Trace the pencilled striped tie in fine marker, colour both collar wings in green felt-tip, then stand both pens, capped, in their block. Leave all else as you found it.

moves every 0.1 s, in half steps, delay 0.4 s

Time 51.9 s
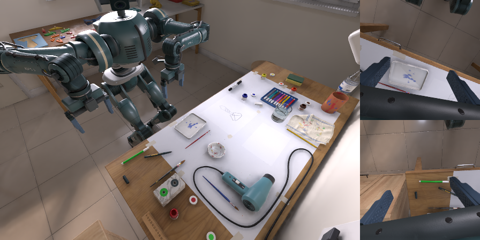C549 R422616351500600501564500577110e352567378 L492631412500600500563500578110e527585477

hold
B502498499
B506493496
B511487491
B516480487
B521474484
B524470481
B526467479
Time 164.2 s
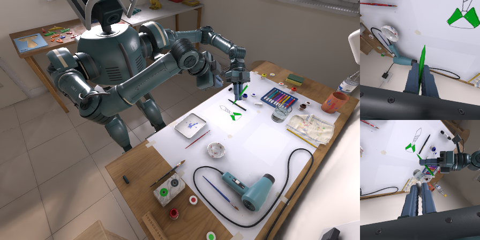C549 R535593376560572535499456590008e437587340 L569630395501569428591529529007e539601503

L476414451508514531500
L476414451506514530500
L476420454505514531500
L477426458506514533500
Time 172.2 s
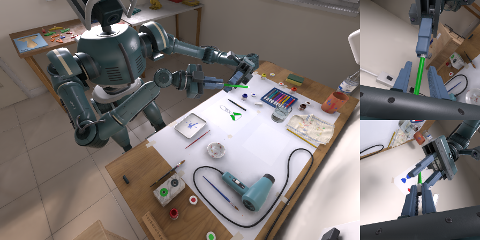C549 R538593376597521512499456590008e425611333 L545595373439500421476596518036e542618478

R482510475501504521500 L526544545519508476500
R474518461502506531500 L524550543521508472500
R465522448503506535500 L524552543522510471500
R456524434502506537500e472470479 L526550542523510469500
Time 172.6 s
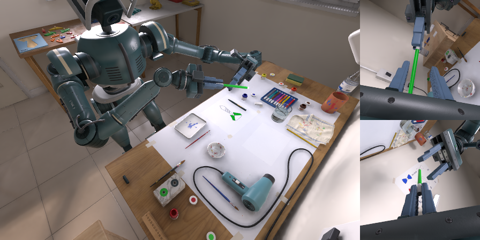C549 R537593375597524511501456590008e425610332 L551599382438506422481596522040e542619482

R452526427502508537500 L526550542522508471500
R450526424503508538500 L526552545522508471500e504476513
R448526425503508538500 L526552545522510471500e504472513
R448526425502506537500 L526550542522510471500e503480509
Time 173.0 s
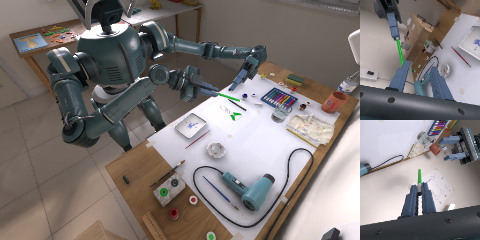C549 R531597365589545507515457589008e421602329 L557609392436530429503593537040e543614484

R447528424500506538500 L527550543522508471500
R447526424500508538500 L527552546522508471500
R447526426502508537500 L527550546522508471500
R445526425502508537500 L527550543523508469500
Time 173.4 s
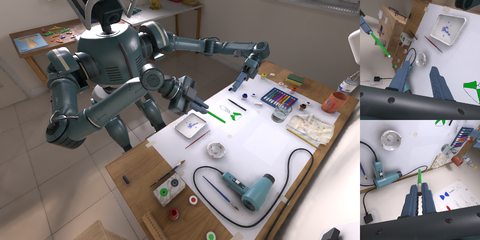C549 R520603349573568503532462587008e415597325 L562620402441555440525582551040e543609486

R445528425502508537500 L527548543522510471500
R447526426502508537500 L529548545522510471500
R451524431502508537500 L529546542522508471500
R452524435502508540500 L526542539522508471500
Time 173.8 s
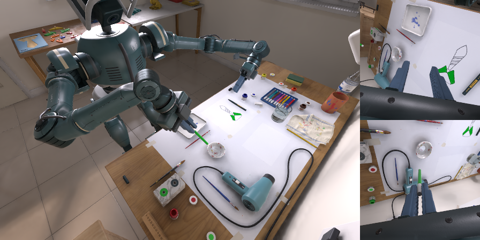C549 R508608332551586501546472584008e411592323 L568632412452575455545565561040e543607489

R456524442500506538500 L523538536522508471500
R462522451501506535500 L522532532522508471500
R470524465501506527500 L521526527522508471500
R484528480500504517500 L516522523523510472500
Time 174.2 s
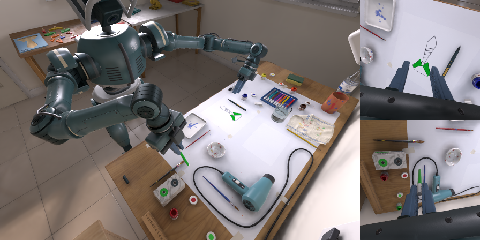C549 R496614316525597500557485581008e411588323 L574642421468591472562542567040e543606492

R493530493500502508500 L514516517520508475500
R499524499 L510508510515506481500
R500514500 L507504507507504487500
hold
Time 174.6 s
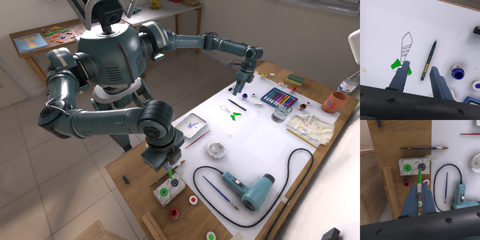C549 R489618307502600500563498578008e417585326 L579648428488599490572516567040e542605494

L501502501501500499500
L500500500
R500500500
R497502497
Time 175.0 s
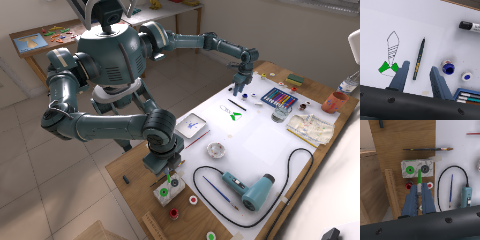C549 R488623306500600500563500577008e418587326 L581650431500600499576501565040e542605494

R493506493
R488510484
R482514478
R479514475
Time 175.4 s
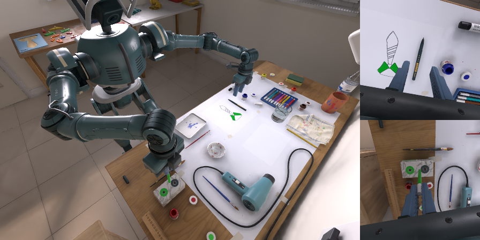C549 R488623306500600500563500577008e418587326 L581650431500600500576500565040e542605494

R482512478
R488510484
R492506491
R496504496
